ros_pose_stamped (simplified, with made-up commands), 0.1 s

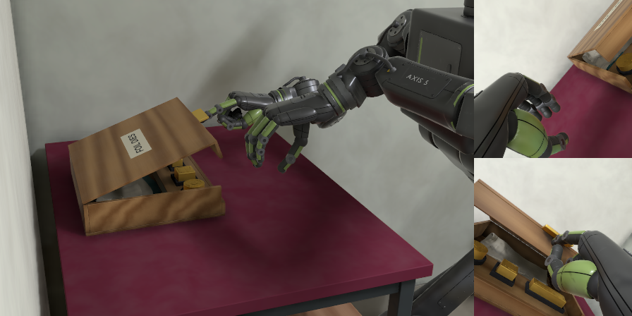R 523 -112 106, 70 10 -71, 70 10 71, 0, tips 33 78 94, 29 110 122, 5 40 64, -10 38 59, -22 37 55. L 492 186 162, 31 4 -95, -93 19 -30, 30, tips 15 -25 124, 21 -69 126, 4 -69 126, -13 -70 121, -28 -71 109. Base. Camera 739 1093 546, -19 -91 -37, -98 20 1
right_pose: {position: {x: 0.5234, y: -0.1115, z: 0.1064}, orientation: {x: 0.605, y: 0.698, z: 0.288, w: 0.252}}
right_gripper: {position: 0.0000}
right_thumb: {thumb_x: 0.0331, thumb_y: 0.0781, thumb_z: 0.0943}
right_index: {index_x: 0.0292, index_y: 0.1104, index_z: 0.1216}
right_middle: {middle_x: 0.0051, middle_y: 0.0401, middle_z: 0.0638}
right_ring: {ring_x: -0.0097, ring_y: 0.0381, ring_z: 0.0587}
right_little: {little_x: -0.0222, little_y: 0.0372, little_z: 0.0546}
left_pose: {position: {x: 0.4918, y: 0.1864, z: 0.1621}, orientation: {x: -0.629, y: 0.761, z: -0.086, w: 0.133}}
left_gripper: {position: 0.0297}
left_thumb: {thumb_x: 0.0150, thumb_y: -0.0247, thumb_z: 0.1244}
left_index: {index_x: 0.0210, index_y: -0.0695, index_z: 0.1258}
left_middle: {middle_x: 0.0042, middle_y: -0.0693, middle_z: 0.1257}
left_ring: {ring_x: -0.0126, ring_y: -0.0697, ring_z: 0.1215}
left_little: {little_x: -0.0280, little_y: -0.0712, little_z: 0.1091}
base: {forward: 0.0000, left: 0.0000, turn_left: 0.000}

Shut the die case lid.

right_pose: {position: {x: 0.5143, y: -0.1126, z: 0.0654}, orientation: {x: 0.606, y: 0.698, z: 0.287, w: 0.251}}
right_index: {index_x: 0.0292, index_y: 0.1134, index_z: 0.1206}
right_middle: {middle_x: 0.0051, middle_y: 0.0401, middle_z: 0.0637}
right_little: {little_x: -0.0221, little_y: 0.0372, little_z: 0.0545}
left_pose: {position: {x: 0.4920, y: 0.1866, z: 0.1617}, orientation: {x: -0.630, y: 0.761, z: -0.086, w: 0.133}}
left_gripper: {position: 0.0299}
left_thumb: {thumb_x: 0.0152, thumb_y: -0.0245, thumb_z: 0.1244}
left_ring: {ring_x: -0.0125, ring_y: -0.0695, ring_z: 0.1214}
left_little: {little_x: -0.0280, little_y: -0.0714, little_z: 0.1091}
base: {forward: 0.0000, left: 0.0001, turn_left: 0.000}
